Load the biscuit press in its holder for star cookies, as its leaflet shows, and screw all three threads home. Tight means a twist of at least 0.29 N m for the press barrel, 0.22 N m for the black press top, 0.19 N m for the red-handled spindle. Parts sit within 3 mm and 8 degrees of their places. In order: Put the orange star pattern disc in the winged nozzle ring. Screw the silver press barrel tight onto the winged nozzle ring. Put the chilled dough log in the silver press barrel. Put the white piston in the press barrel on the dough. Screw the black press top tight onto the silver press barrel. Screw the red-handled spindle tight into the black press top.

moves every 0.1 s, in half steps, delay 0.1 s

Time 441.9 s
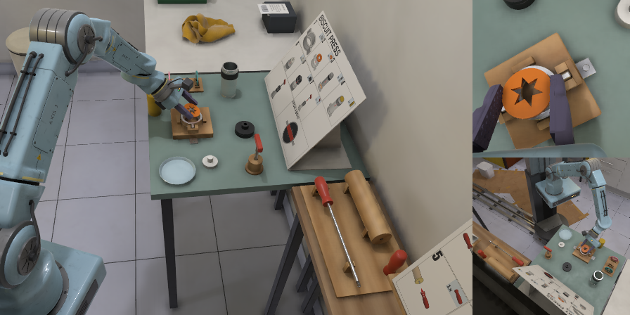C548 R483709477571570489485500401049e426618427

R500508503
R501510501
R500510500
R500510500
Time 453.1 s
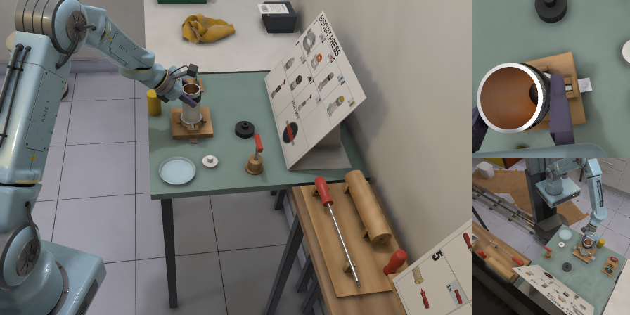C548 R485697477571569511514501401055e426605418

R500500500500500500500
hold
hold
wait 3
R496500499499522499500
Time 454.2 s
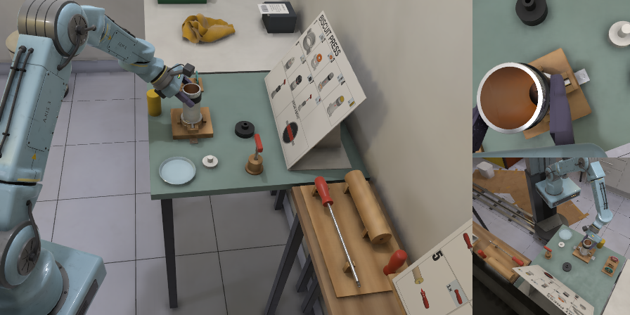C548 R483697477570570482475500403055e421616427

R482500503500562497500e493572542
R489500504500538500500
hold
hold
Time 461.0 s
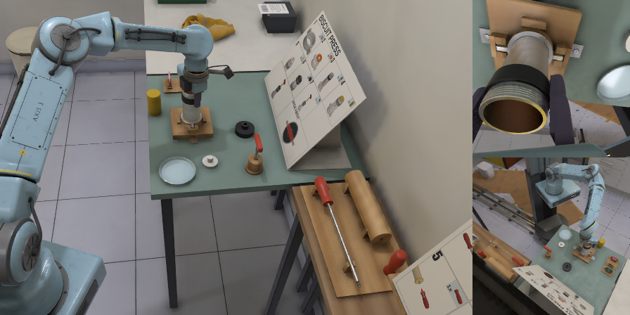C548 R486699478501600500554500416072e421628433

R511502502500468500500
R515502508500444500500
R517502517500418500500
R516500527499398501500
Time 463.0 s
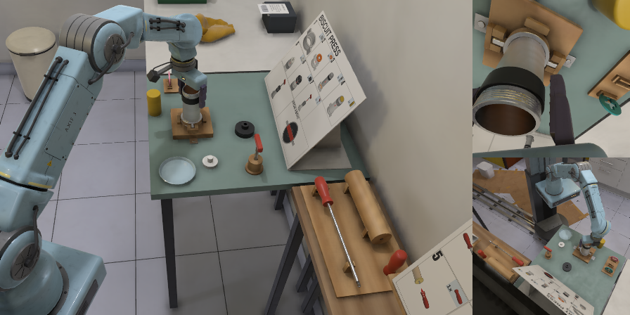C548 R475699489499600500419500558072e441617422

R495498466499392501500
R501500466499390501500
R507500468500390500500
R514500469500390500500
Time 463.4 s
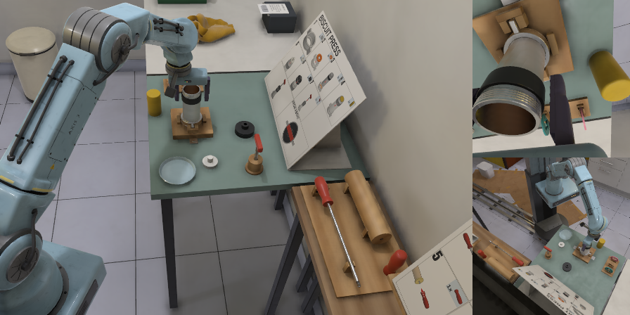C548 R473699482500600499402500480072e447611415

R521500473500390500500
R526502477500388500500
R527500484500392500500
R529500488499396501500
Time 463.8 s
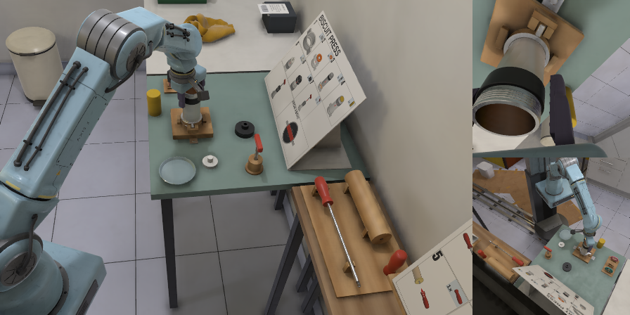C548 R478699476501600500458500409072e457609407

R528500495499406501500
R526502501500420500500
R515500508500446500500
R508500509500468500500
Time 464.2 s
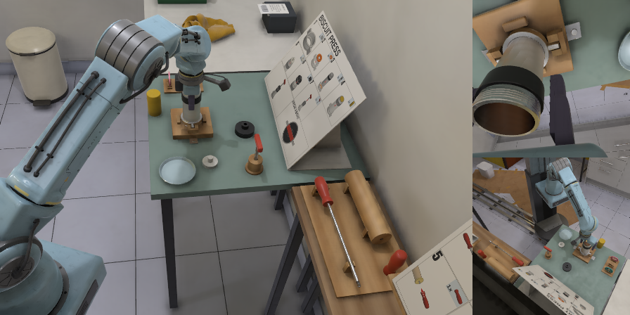C548 R483699475501600500517500401072e463611405

R502500510500484500500
hold
hold
hold
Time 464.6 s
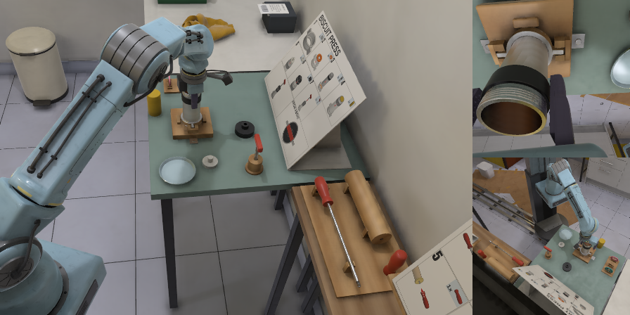C548 R484699477501600500532500405072e464613406

R500500503500500500473
R500500506
hold
R499500501500504500500
R494500500500524500500
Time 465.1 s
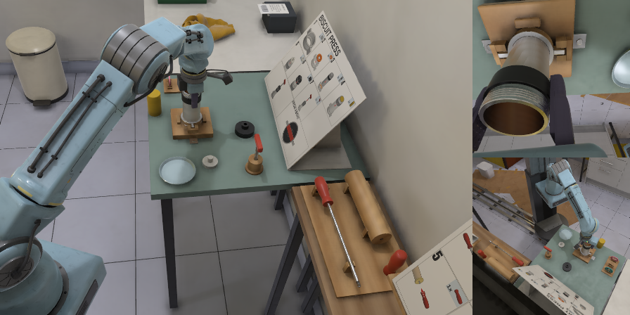C548 R484699478501600500532500405056e464613406

R489500498500548500500
R482500500501574499500
R477500501501594499500
R476500509500602500500
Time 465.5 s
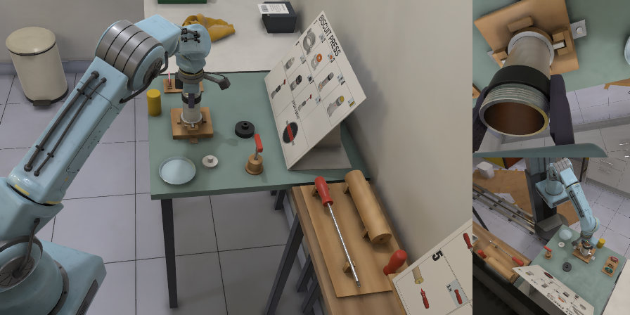C548 R482699477501600500498500400056e461611407

R478500513500606500500
R480500517501608499500
R483500519501608499500
R487500523501608499500
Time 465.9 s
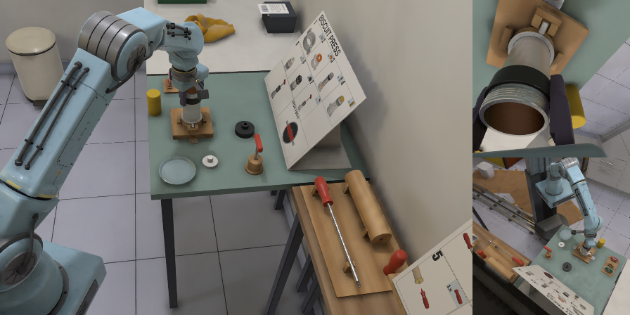C548 R477699480500600499428499431056e453610412

R493500526501608499500
R499500526501608499500
R503498527501608499500
R507498525501608499500
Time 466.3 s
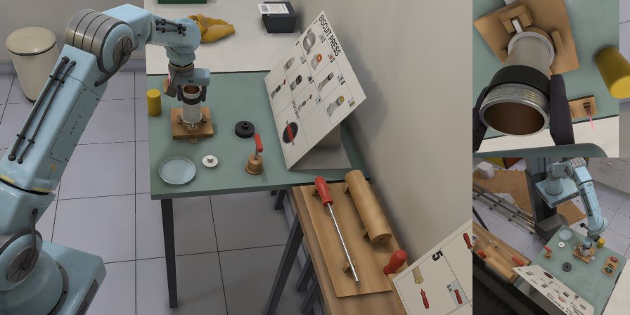C548 R475699485499600499400500505056e446613418

R513500522501606499500
R518500519500608500500
R521500516500608500500
R523500513500610500500
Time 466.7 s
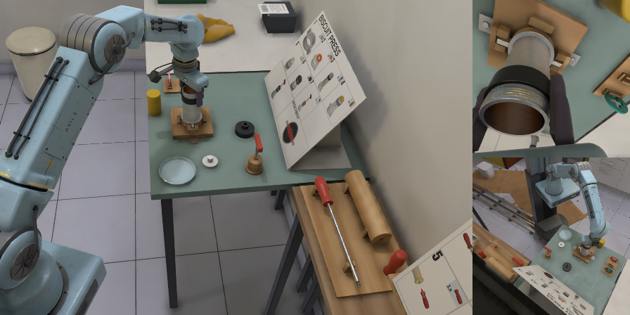C548 R478699490499600500443499582056e441620424

R526498507501608499500
R526498501501606499500
R527498497500608500500
R524500491500608500500
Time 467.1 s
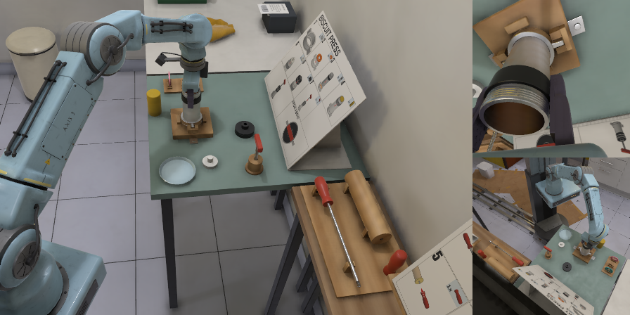C548 R483699491499600501521499598056e439624427

R522500487499610499500
R519500482500608500500
R514500478500606500500
R508498475501608499500
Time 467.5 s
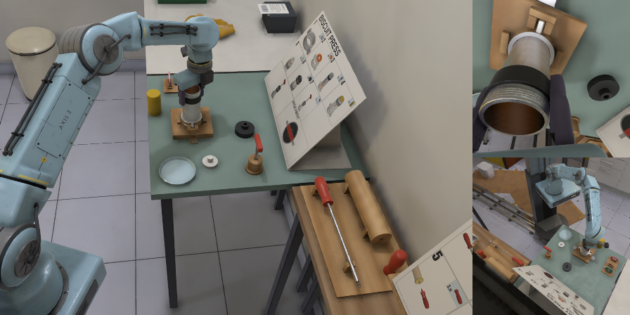C548 R487699489499600500580500560056e437626429

R506498476500608500500
R501498477500598500500e467506511
R496498480500582500500
R495498485500566500500
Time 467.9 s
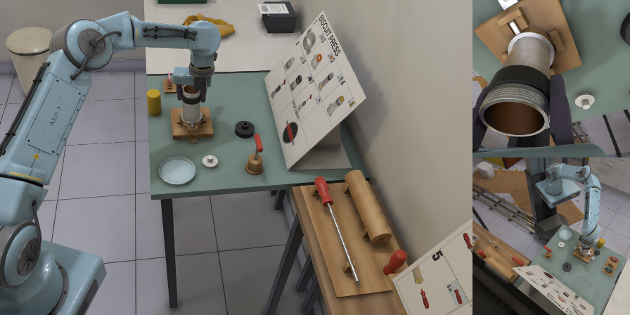C548 R489699483500600500598500480056e429626431

R496498489500550500500
R497498492500534500500
R497498495500522500500
hold
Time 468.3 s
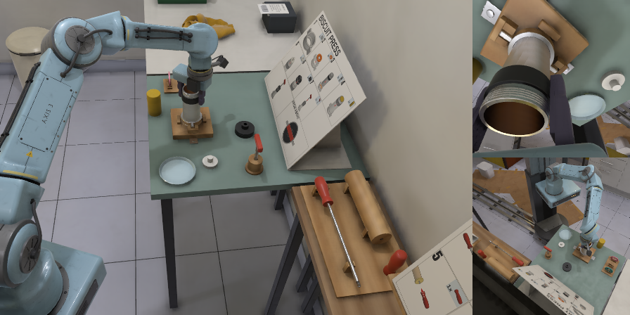C548 R488699481501600500587499450056e426627432

R500500500501508501500
hold
hold
R503498497500504500516
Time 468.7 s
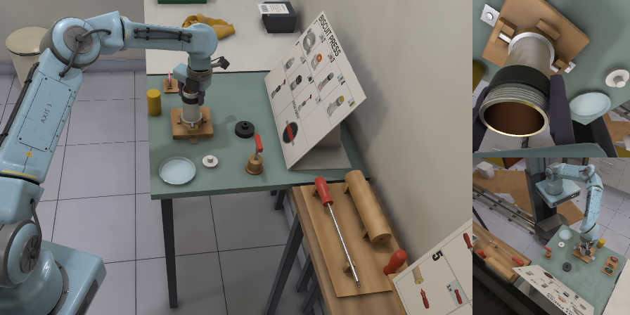C548 R488699481501600500585500448056e426627432

R504498496
R505500497
R505502497
hold
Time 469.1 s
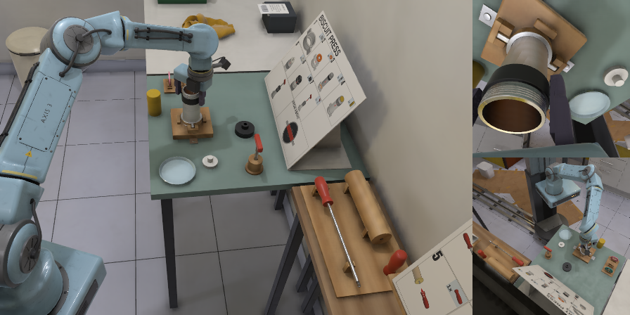C548 R489699480501600500585500447072e427627432

hold
hold
R500490500
R500478500
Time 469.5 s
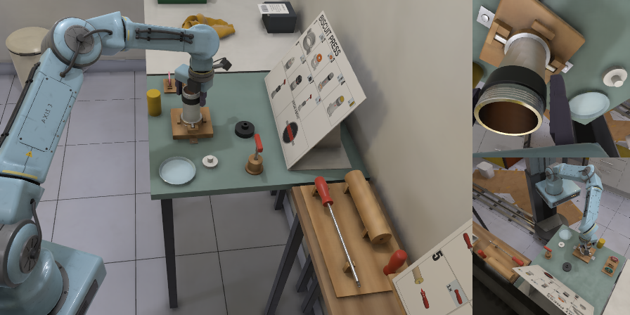C548 R489699480501600500584500446072e427627432

R500460500
R499444501500498500500
R493430505500490500500
R485428511500478500500
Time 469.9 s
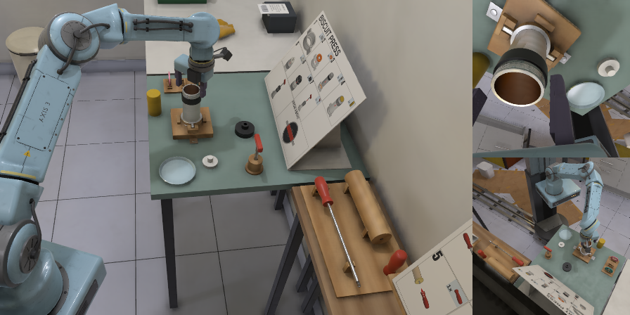C548 R488687480501600501586500449072e427621429

R466442523500460500500
R446462537499442501500
R428494548499426501500
R420526554500416500500
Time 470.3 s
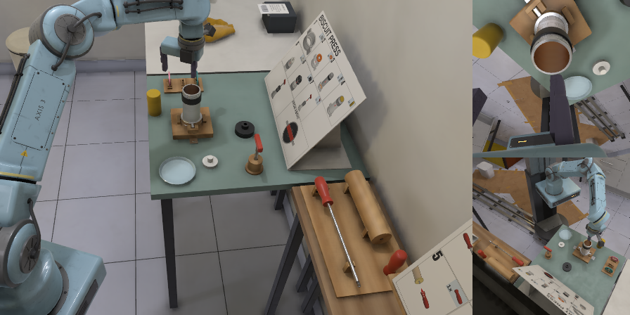C548 R480678486500600501598500480072e425617427

R420556554499414499500
R424576550499416499500
R440576538500432500500
R455566527501448501500
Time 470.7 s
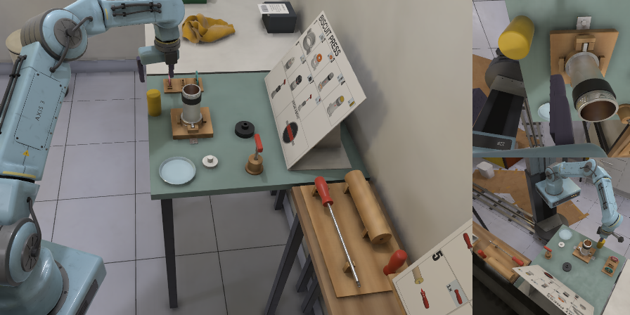C548 R463691497500600500591499541072e420621430

R471546517500464500500
R485528508500480500500
R495512503
hold
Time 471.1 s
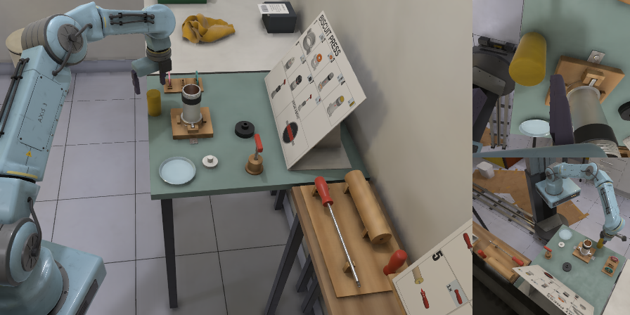C548 R458700500500600501579499561072e419625432

hold
hold
R499510499499500501486
R497522497
R496530496
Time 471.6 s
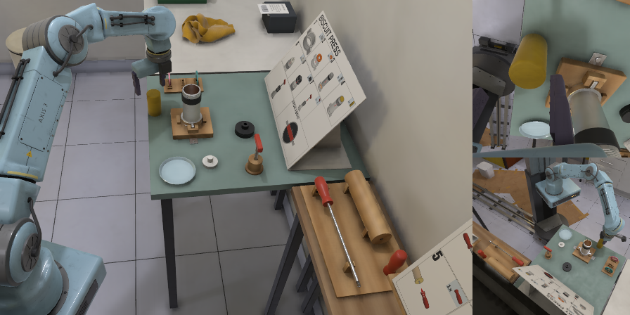C548 R458701500499600500579500561065e419626432

R494528495
R494520495
R496512496
hold
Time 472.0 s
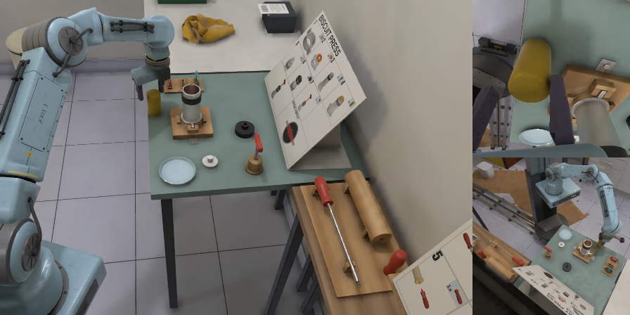C548 R456707499499600500579500561058e418627433

R500502500
hold
hold
R500500500500500500481
hold
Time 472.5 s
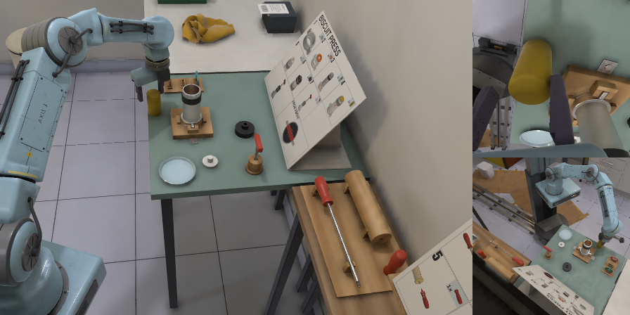C548 R456707499499600500579500561058e418627433

hold
hold
R500500500500500500497
hold
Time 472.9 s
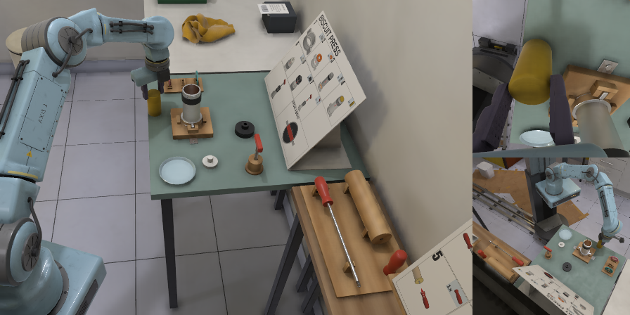C548 R456707499499600500579500561040e418627433

hold
R501490501
R503478500500498500500
R507458498500488500500
R511438496500476500500
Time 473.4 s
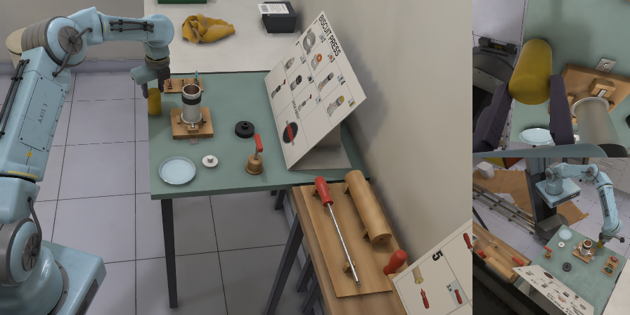C548 R457704499499600500578500562040e418625432

R517416496500464500500
R521402494500452500500
R525396493500442500500
R529396491499436499500
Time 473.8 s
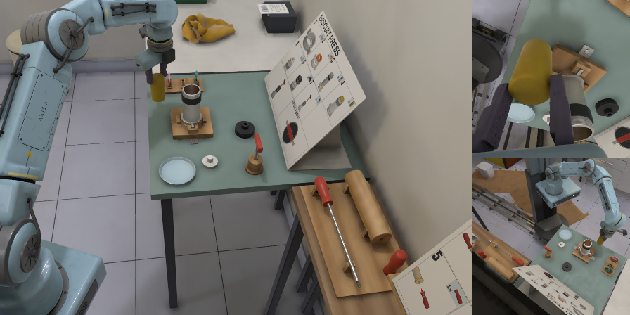C548 R461685498499600501556500583040e424617427

R537406485499436499500
R547426480500436500500
R557454475500438500500
R558486474500444500500
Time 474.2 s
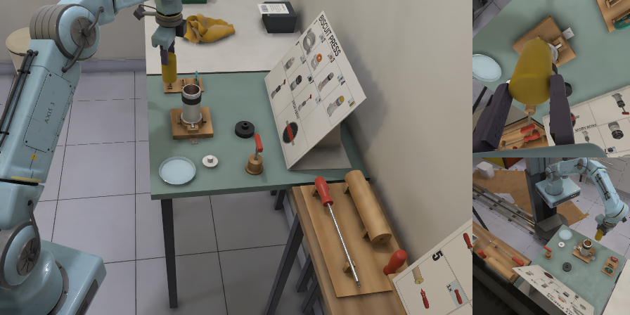C548 R468668495500600500516500599040e430613423

R551508478499456501500
R541520480500468500500
R526522488500482500500
R511516494500492500500
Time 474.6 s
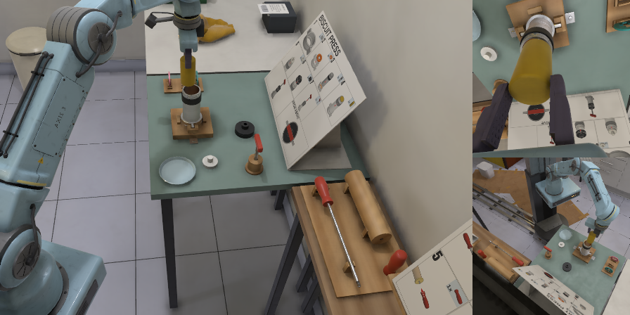C548 R480669490500600500480500598040e439612420

hold
hold
hold
hold
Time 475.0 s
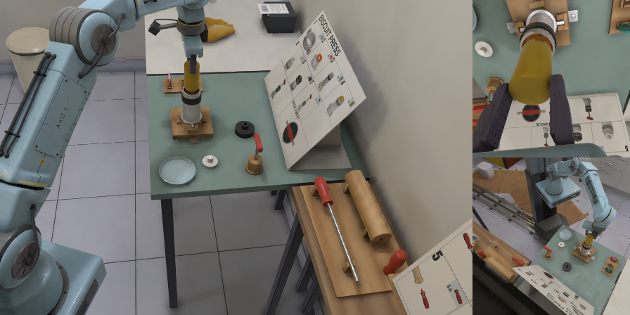C548 R481671489499600500479500598040e439612420

hold
R500502500
R499504501
R497506500
R497506500
R499508499
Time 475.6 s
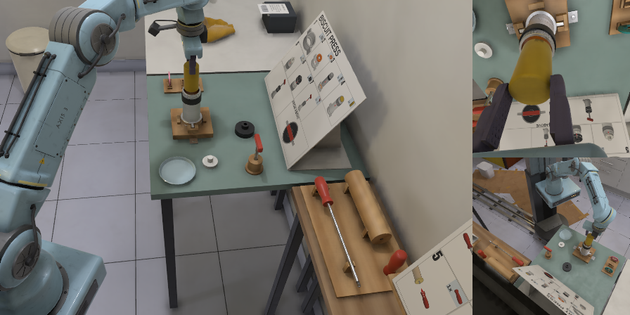C548 R480672489499600500479500598040e439612420

R499510499
R499508499
R500508500
R500508500
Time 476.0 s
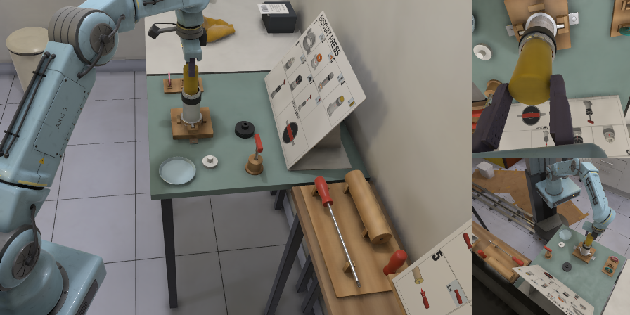C548 R480674489499600500479500598040e438612420

R500506500
hold
hold
R500512500
R500526500
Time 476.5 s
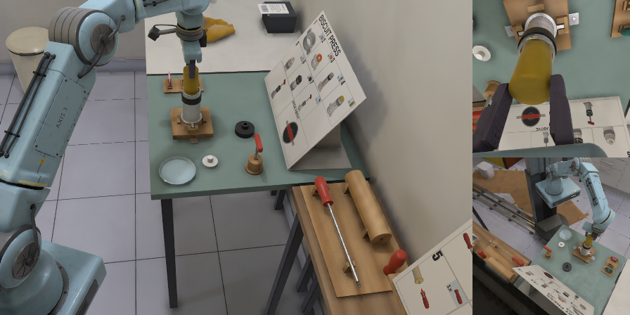C548 R480675489499600500479499598040e438613420

R500542500
R500550500
R500550500
R500538500
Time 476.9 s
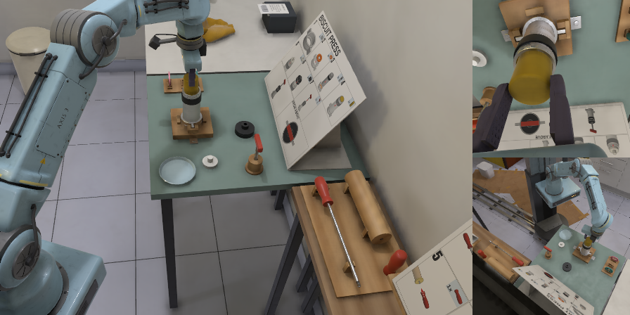C548 R480683489499600500479500598040e438614421

R501524499
R500514500
hold
hold
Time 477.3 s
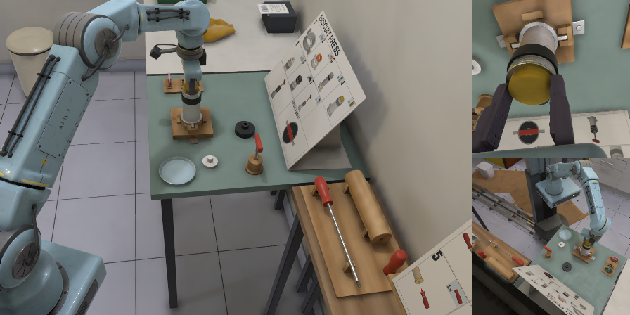C548 R480689489499600500479500598040e439616423

hold
R500500500500500500508
hold
hold
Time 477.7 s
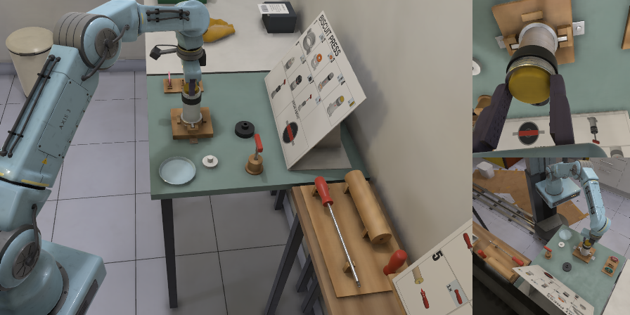C548 R480689489499600500479499598045e439616423

hold
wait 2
R501492496500498500482
R504484490500496500500
R511478472500486500500
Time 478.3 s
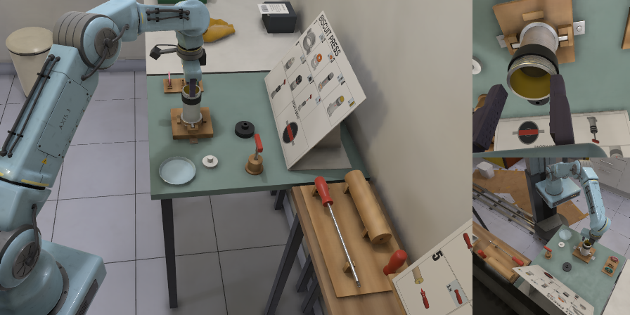C548 R480688489499600500478500597044e439616422

R518478449499476499500
R528486423499464499500
R531502407500452500500
R535528400500446500500
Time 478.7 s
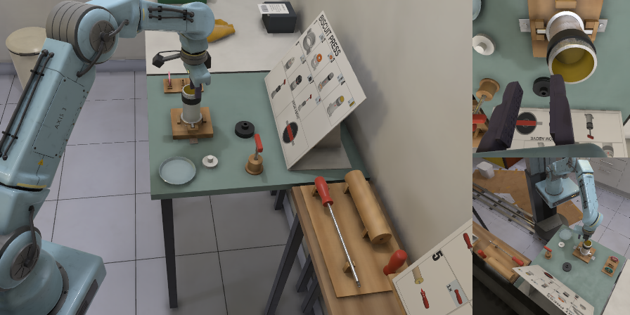C548 R485685476500600500457500590030e440607416

R533552406499444501500
R529576416499444501500
R527588425499446499500
R520586435499452499500
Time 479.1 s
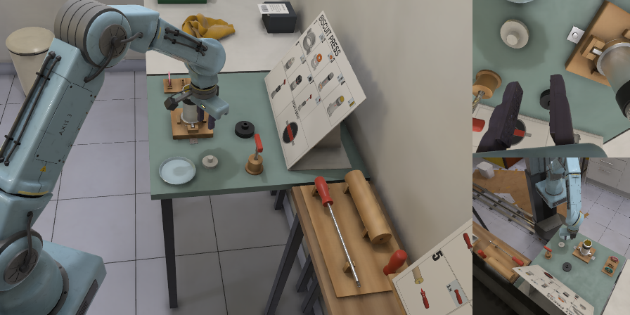C548 R492698457499600500424500565030e448601405

R514572451500464500500
R511550470500478500500
R505528486500488500500
R501514493500494500500
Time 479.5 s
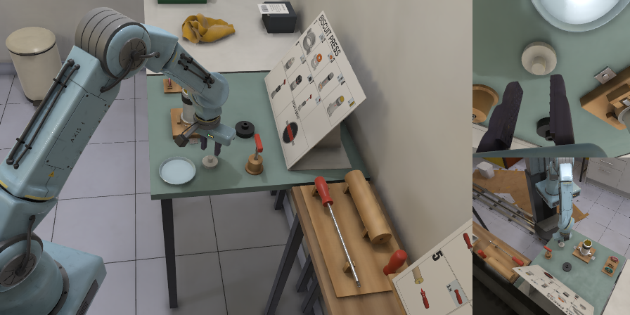C548 R495712448500600500411500545030e456604403

hold
R500500500
hold
hold
R501506501
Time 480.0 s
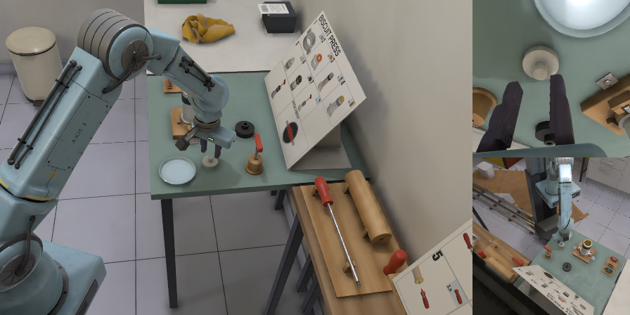C548 R495713447500600500410500543030e457604403

R502516504
R503526503
R506532500
R507528498
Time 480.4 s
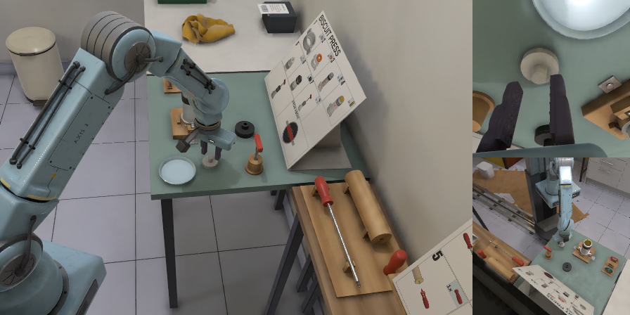C548 R495717447500600500410500543030e459608405

R506516500
hold
R501502499
hold
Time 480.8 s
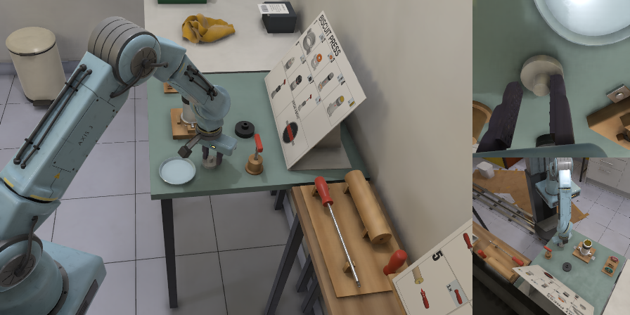C548 R496720447500600500410500544030e460609406

hold
R500500500500500500483
hold
hold
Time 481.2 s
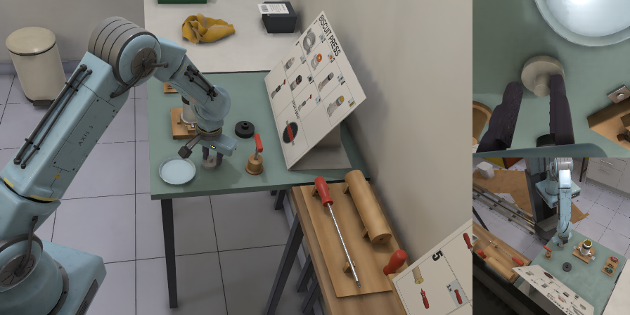C548 R496720447500600500410500544030e460609406

hold
hold
hold
R499490501
R499478504500498500500
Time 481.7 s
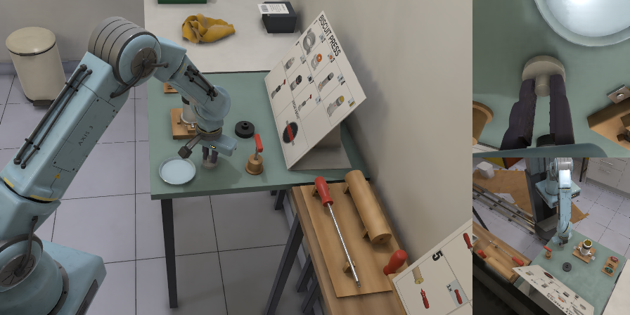C548 R496719447500600500410500544015e460609405

R496456510500490500500
R491438519500480500500
R485416529500470500500
R481404539500462500500
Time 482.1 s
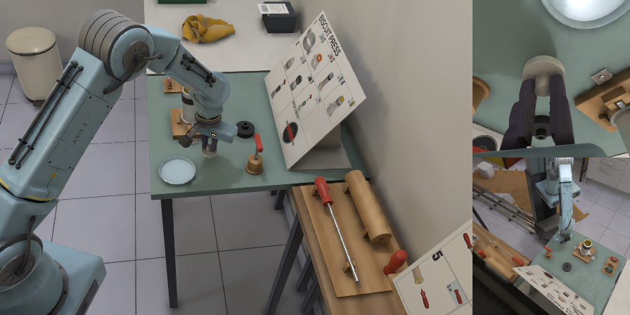C548 R494706451500600500405500531015e456603402

R480398547500454500500
R476402551500450500500
R471416563500448500500
R468434573500450500500
